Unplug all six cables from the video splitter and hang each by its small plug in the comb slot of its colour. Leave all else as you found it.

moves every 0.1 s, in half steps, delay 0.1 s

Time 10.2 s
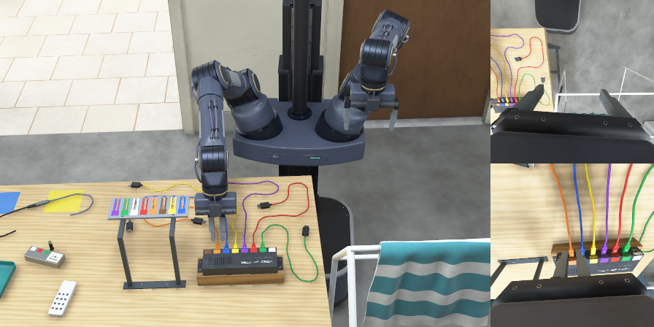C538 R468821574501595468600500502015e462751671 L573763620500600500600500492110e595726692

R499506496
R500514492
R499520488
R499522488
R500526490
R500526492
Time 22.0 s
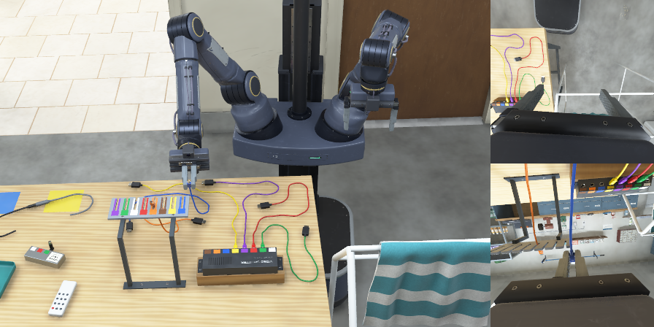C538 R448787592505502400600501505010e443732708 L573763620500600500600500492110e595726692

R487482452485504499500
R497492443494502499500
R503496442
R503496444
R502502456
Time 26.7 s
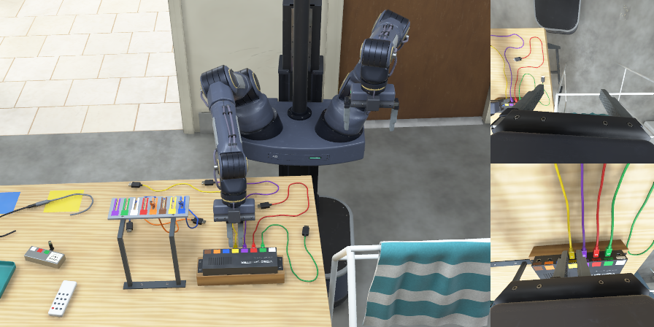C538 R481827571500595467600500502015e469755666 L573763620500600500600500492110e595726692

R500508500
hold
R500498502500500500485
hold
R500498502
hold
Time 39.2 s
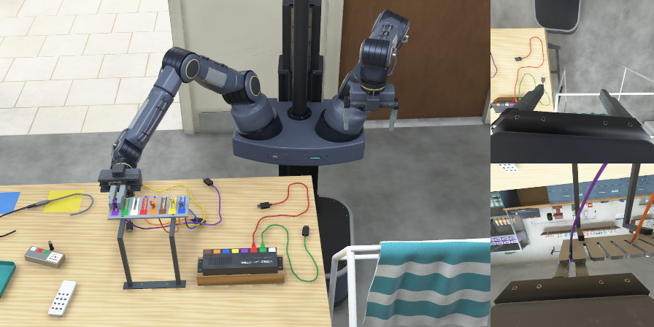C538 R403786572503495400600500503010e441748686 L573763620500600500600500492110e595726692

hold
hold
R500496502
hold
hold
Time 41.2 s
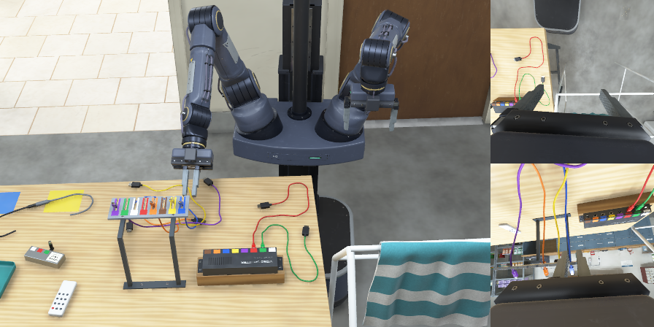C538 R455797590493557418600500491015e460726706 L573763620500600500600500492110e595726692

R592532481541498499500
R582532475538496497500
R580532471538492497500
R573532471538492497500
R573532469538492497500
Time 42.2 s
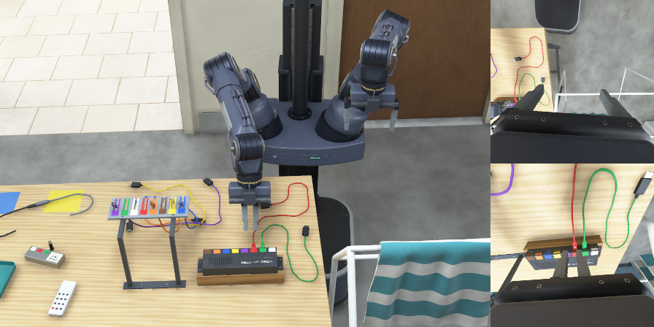C538 R492815576500594466600500501015e472748671 L573763620500600500600500492110e595726692

R499520494
hold
hold
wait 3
R499496502
hold
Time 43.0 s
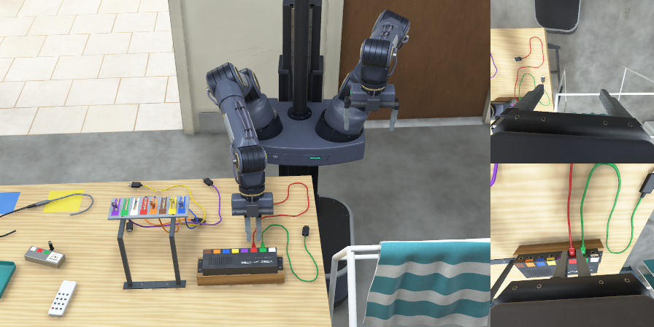C538 R493821573501595467600500502015e473752668 L573763620500600500600500492110e595726692

hold
hold
R501514496
R500530492
R500538490
R500532492
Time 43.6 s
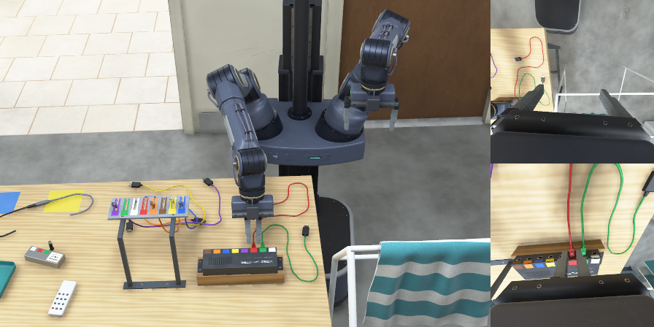C538 R493825572501595467600500502015e474755666 L573763620500600500600500492110e595726692

R501520494
hold
hold
R499496504500500500485
hold
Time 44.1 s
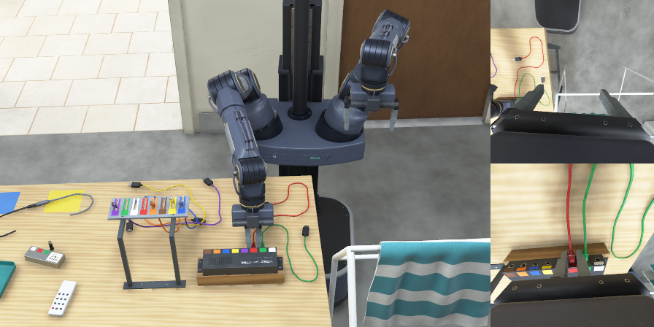C538 R493829571501595467600500502015e474756665 L573763620500600500600500492110e595726692

hold
hold
hold
hold
hold
hold
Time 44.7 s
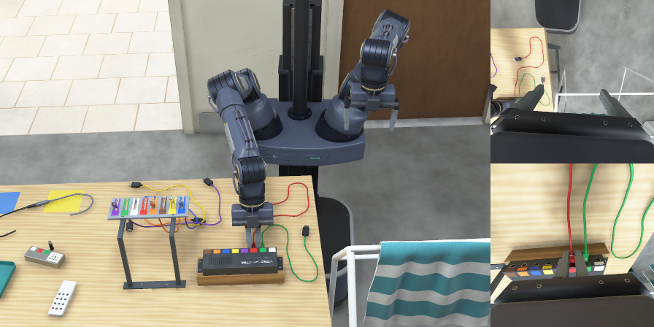C538 R493828571501595468600500502010e474756665 L573763620500600500600500492110e595726692

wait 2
R500498518
R498496535498500500500
R488486544490498500500
R476474536479496499500
R464466531469494497500
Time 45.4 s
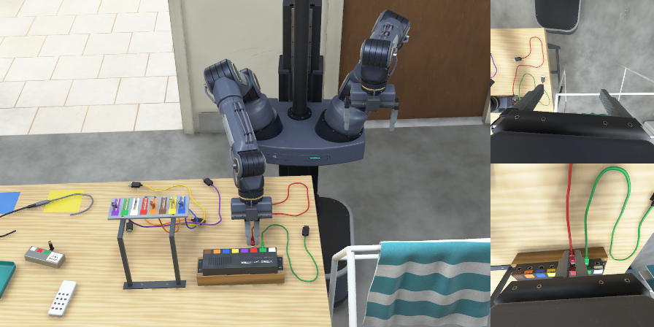C538 R491826577501592460600500504010e470747672 L573763620500600500600500492110e595726692

R461460534464492496500
R457456537462492496500
R457456537462492496500
R456458533462492496500
R450456532462494496500
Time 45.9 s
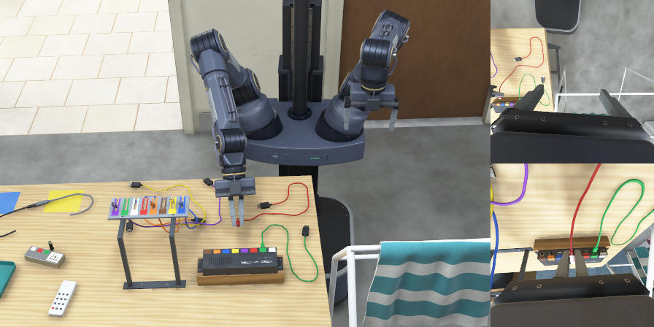C538 R480816585508574433599499511010e460733691 L573763620500600500600500492110e595726692

R446454531462496496500
R443454530462496496500
R434454526460498497500
R424452520460500497500
R413450514460502497500
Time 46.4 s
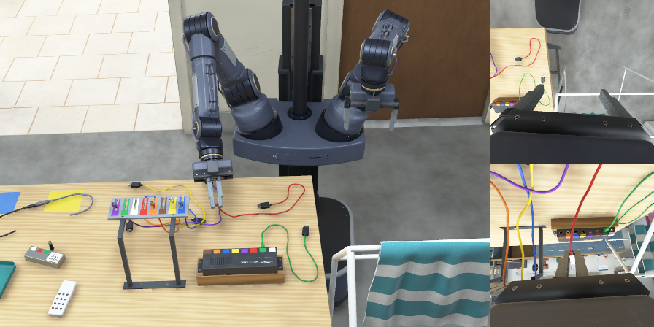C538 R464804592511546412599500513010e454728705 L573763620500600500600500492110e595726692

R405450508462504496500e475504516
R399452505462506496500
R396450502462508496500
R394450502462508496500
R397452499465508498500
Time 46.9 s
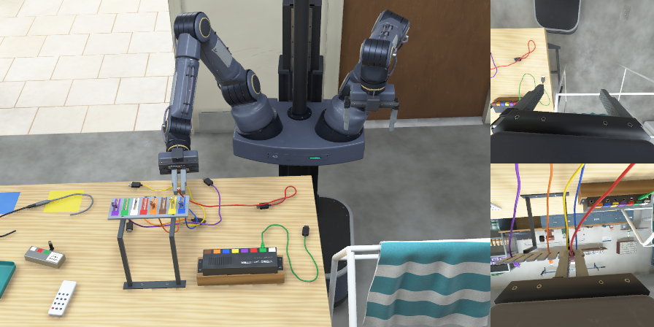C538 R438792593507515401600501508010e448730707 L573763620500600500600500492110e595726692

R408458491469508497500
R428466480475508498500
R455476463483504498500
R482488451492502500500
R499496443
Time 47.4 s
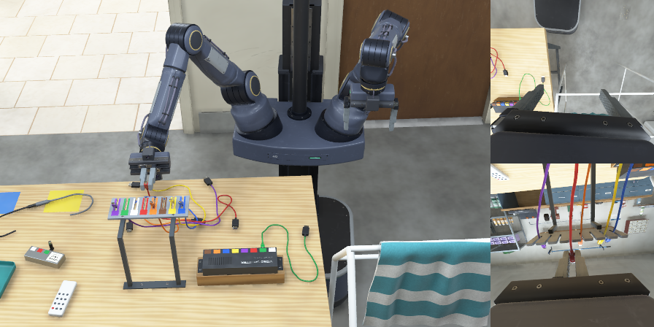C538 R421785586503496400600500503010e443736699 L573763620500600500600500492110e595726692

R503498444
R504502454
R503506470
R503504485
hold
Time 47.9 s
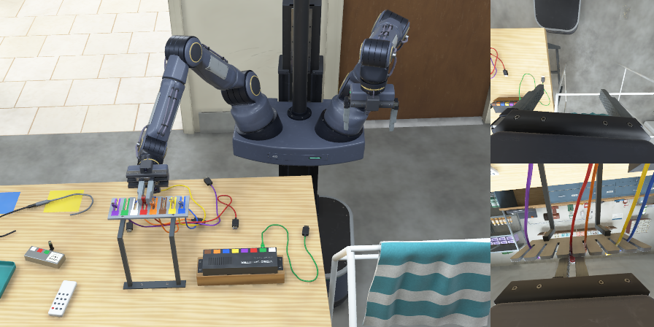C538 R422786575503496400600500503010e443741692 L573763620500600500600500492110e595726692

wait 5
R503498503
hold
hold
hold
R502498501498500500510
R502498501498500500505
R502498501500500500500
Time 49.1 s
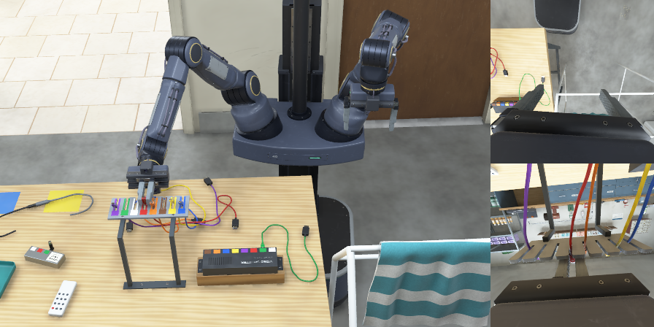C538 R422786575503495400600500503010e443741692 L573763620500600500600500492110e595726692

hold
hold
hold
R501496520502500500500
R500496551508500500500
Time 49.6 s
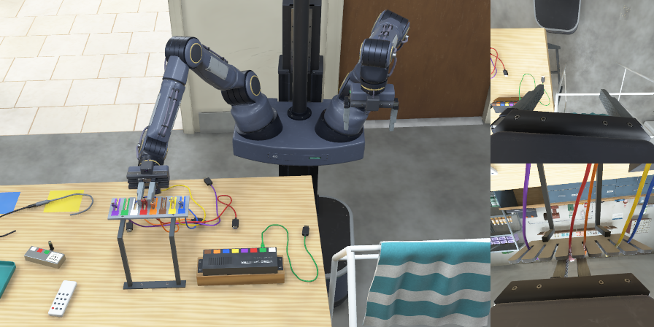C538 R422786575503496400600500503015e443740693 L573763620500600500600500492110e595726692

R513496573516500500500
R540504575527500500500
R573512557533500501500
R597520529537500502500
R611526509539500501500
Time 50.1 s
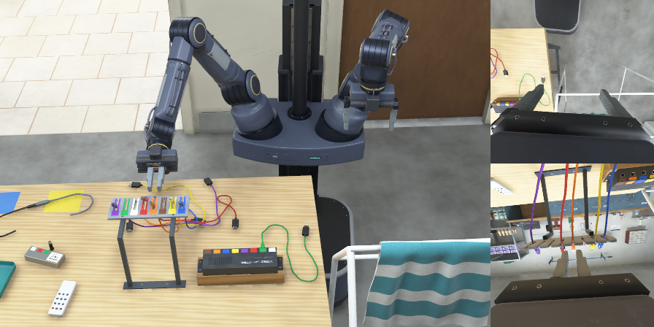C538 R432787591502516401600500502015e448729709 L573763620500600500600500492110e595726692

R616528504539500501500
R612528505539500501500
R610528503539500501500
R604528496539500501500
R599528492541500501500
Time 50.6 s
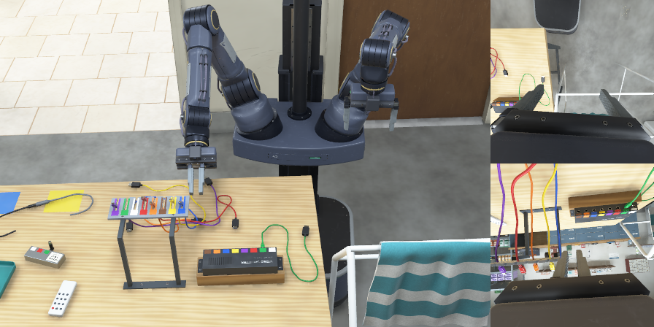C538 R460795591502549413600500502015e460725708 L573763620500600500600500492110e595726692

R591530485541500501500e530510454
R584532481539500501500
R577534476539500501500
R574532473539500501500
R568532468541500501500
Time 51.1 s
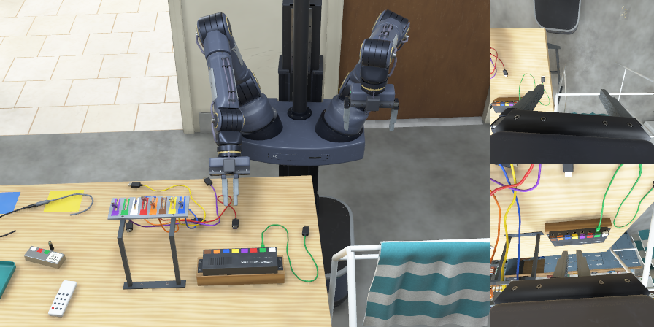C538 R482803586501576435600500502015e469730693 L573763620500600500600500492110e595726692

R566534466541500501500
R560538468537500500500
R554544467533500501500
R540550470525500500500
R523554474514500499500
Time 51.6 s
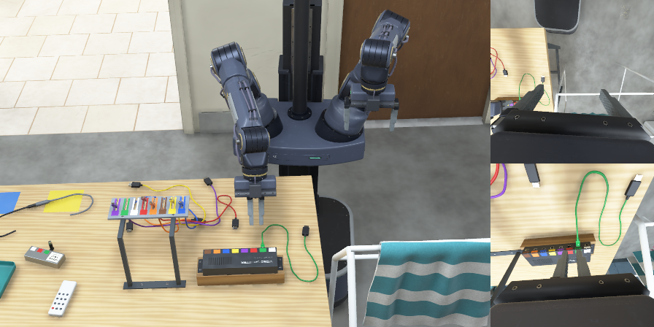C538 R498814577500593464600500502015e480747672 L573763620500600500600500492110e595726692

R507540484504500499500
R501520494
R500504500
hold
hold
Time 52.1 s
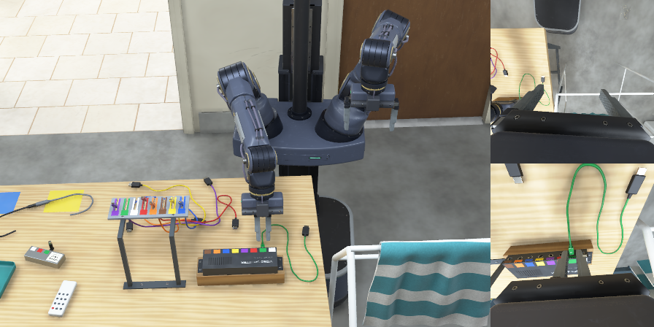C538 R500821574501594467600500502015e481751668 L573763620500600500600500492110e595726692

hold
hold
R499498502
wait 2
R500514498
R498528492
R500536490
R500532490
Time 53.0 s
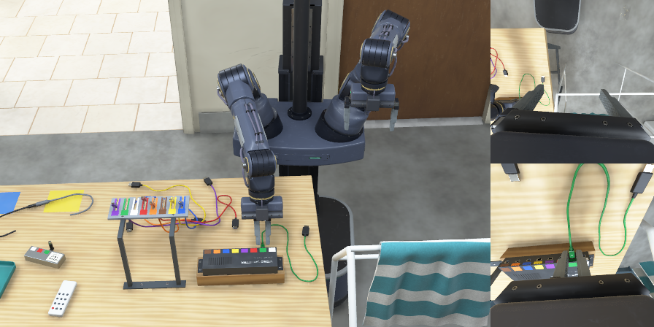C538 R499826572501595467600500502015e482754666 L573763620500600500600500492110e595726692

R499520496
hold
hold
R500498502500500500485
hold
hold
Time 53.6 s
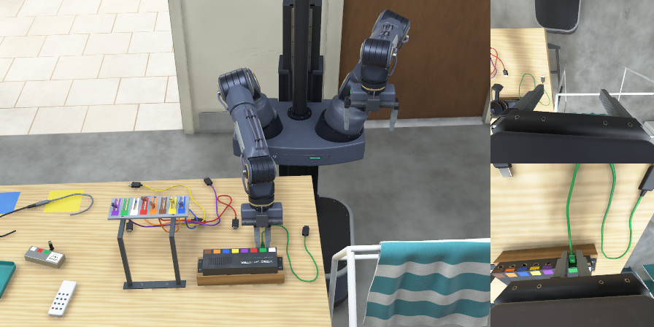C538 R499828571501595467600500502015e482755665 L573763620500600500600500492110e595726692

hold
R500498502
hold
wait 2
R500498518
R498496535498500500500
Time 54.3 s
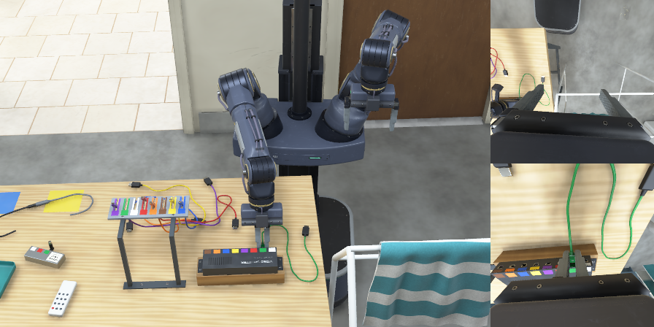C538 R499829571501594467600500502010e481754666 L573763620500600500600500492110e595726692

R483486543490498500500
R467474536479498499500
R454464531469496497500
R448460535465496498500
R447456537463496498500
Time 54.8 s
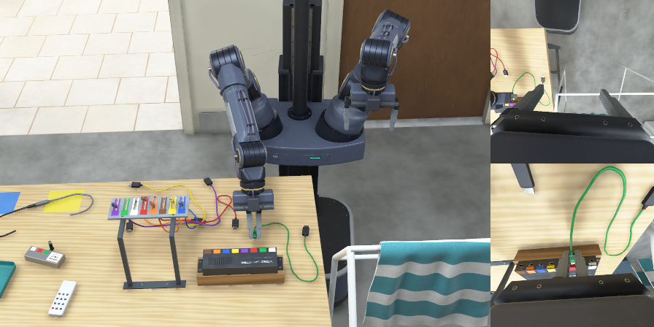C538 R491822580503586449600500505010e473739680 L573763620500600500600500492110e595726692

R447454537463496498500
R446456533463496498500
R440456532461496499500
R435456531460498497500
R427454529460498497500
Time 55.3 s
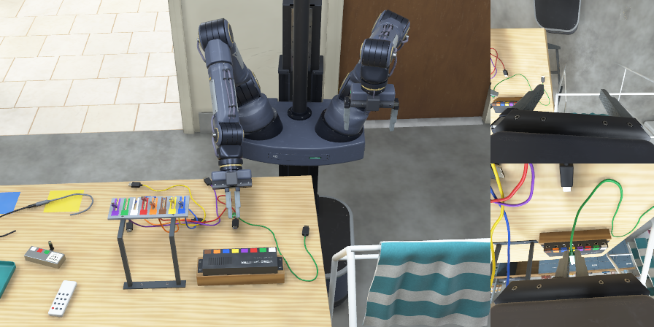C538 R476811589506564423600500508010e466728698 L573763620500600500600500492110e595726692

R419454523463498498500
R408454519463500498500
R400454513465502498500
R395456508467502497500e458508516
R392458502469502499500
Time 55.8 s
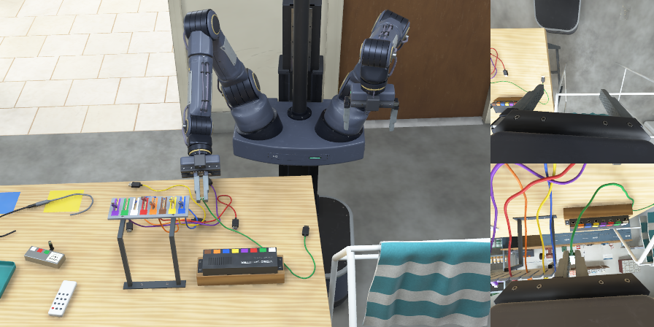C538 R452800593507536407600500507010e454727707 L573763620500600500600500492110e595726692

R396462502471502499500
R393460500471504499500
R391460501469504497500
R391460501469504499500
R397462499471504499500
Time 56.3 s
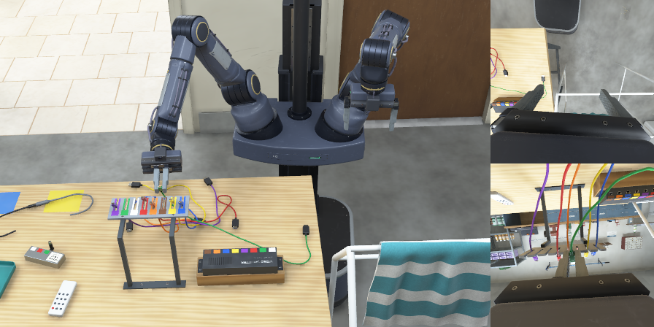C538 R427791593505513401600500505010e448731706 L573763620500600500600500492110e595726692

R409464490475504500500
R430472479479504499500
R456482463487502499500
R484492450
R501496444
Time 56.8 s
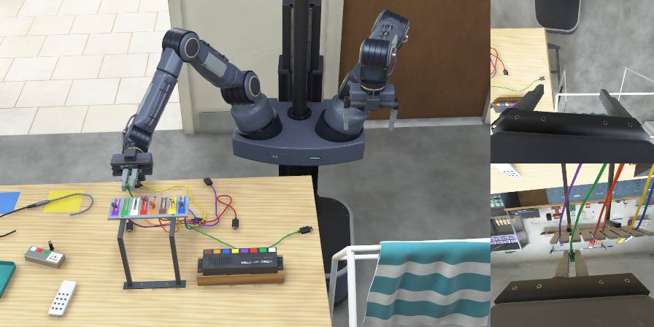C538 R409785585503496400600500503010e440739697 L573763620500600500600500492110e595726692

R504498446
R502502456
R503506470
R503504485
hold
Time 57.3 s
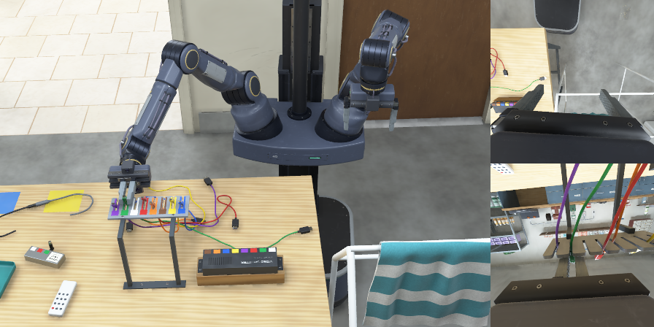C538 R409786575503496400600500503010e440744690 L573763620500600500600500492110e595726692

R502498501498500500500
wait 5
R503496503
hold
hold
hold
R502498501500500500510
R502498501500500500505
hold
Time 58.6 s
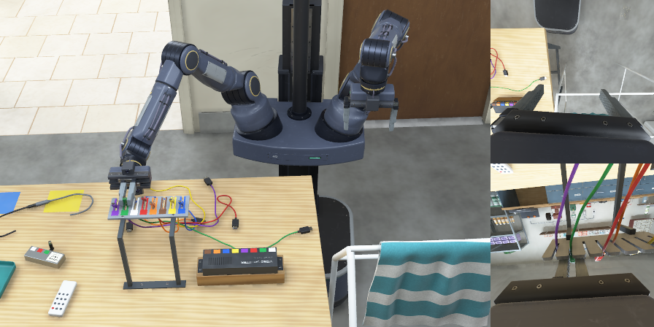C538 R409786575503496400600500503010e440744690 L573763620500600500600500492110e595726692

hold
hold
hold
R501496514
R500494537
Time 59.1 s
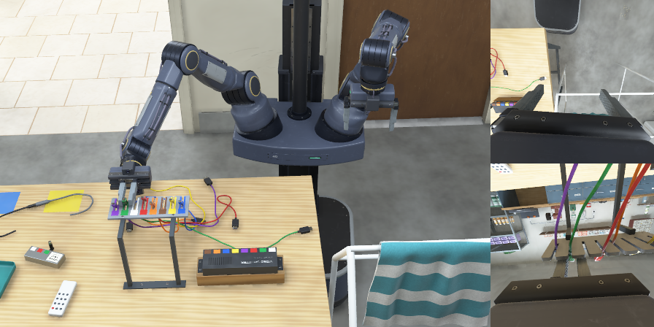C538 R410786575503496400600500503015e440744690 L573763620500600500600500492110e595726692

R500492562500500500540
R500490580500500500540
R498490587500500500540
R498490589500500500540
R498490581500500500540
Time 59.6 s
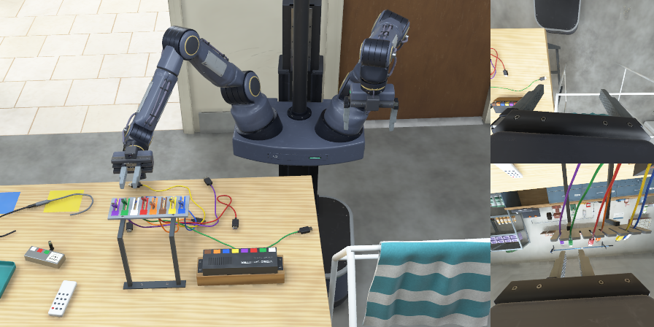C538 R409784594502496400600500502038e441736703 L573763620500600500600500492110e595726692

R501490566500500500540
R499492541500498500540
R501496520500498500540
R501498506500500500529
hold
